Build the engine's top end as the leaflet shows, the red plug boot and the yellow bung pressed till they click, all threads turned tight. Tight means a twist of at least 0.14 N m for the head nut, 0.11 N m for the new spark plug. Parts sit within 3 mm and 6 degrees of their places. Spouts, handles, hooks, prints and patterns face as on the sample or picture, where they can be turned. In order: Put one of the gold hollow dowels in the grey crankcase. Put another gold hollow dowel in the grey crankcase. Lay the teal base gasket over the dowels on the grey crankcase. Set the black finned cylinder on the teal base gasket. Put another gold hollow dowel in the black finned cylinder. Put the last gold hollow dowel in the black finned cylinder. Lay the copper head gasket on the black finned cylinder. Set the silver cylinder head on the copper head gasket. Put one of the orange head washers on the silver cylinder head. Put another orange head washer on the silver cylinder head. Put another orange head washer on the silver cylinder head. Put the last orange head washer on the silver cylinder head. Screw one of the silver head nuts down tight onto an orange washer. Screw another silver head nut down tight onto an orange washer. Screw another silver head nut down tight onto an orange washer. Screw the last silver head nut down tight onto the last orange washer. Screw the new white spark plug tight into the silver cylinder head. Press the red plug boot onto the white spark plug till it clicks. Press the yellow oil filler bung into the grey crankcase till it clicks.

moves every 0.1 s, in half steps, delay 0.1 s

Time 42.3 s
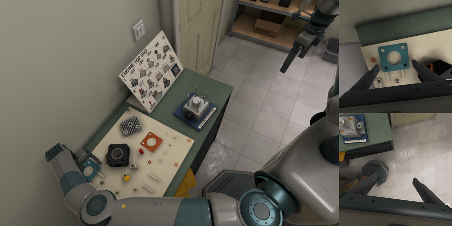C559 R631669411500600500579500562128e598553350 L383744308507600496556499583120e441654258

L503502499500500500500
hold
hold
hold
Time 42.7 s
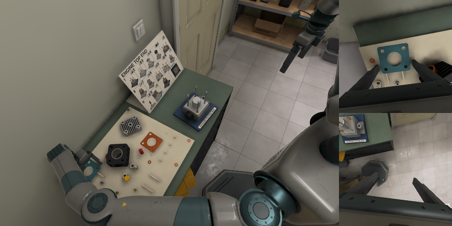C559 R631669411500600500579500562128e598553350 L383745308507600495556500583120e441655259

L503498499500500500496
hold
L503496499500500500496
hold
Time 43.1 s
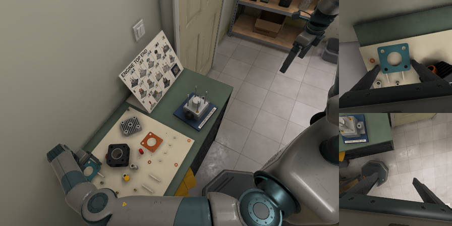C559 R631669411500600500579500562128e598553350 L383746308508600495556500583112e441655259

L504496500500500500496
hold
L504498500500500500496
hold
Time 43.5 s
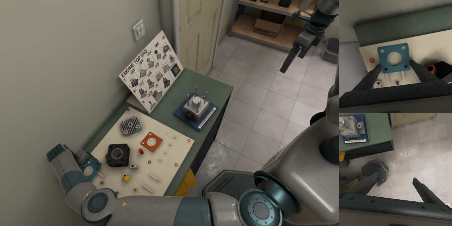C559 R631669411500600500579500562128e598553350 L383746308508600495556500583104e441655259

L503496499501500503496
L503496499e498494504
Re497502501
L503496499500500500500
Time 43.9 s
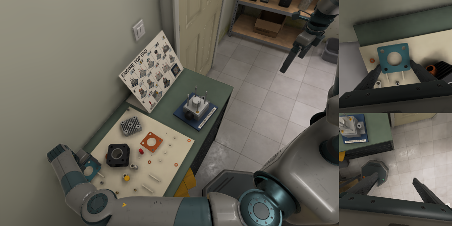C559 R631670411500600500579500562128e598554349 L383746308507600496556500583103e441654259

L503496499500500500506
hold
L503498499500500500500
hold
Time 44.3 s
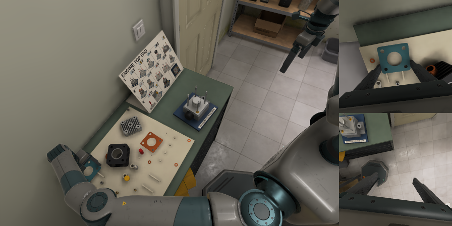C559 R631669411500600500579500562128e599553349 L383746308507600496556500583103e441654259

hold
L504492500500500500508
L504484500
L503472499
L504460500
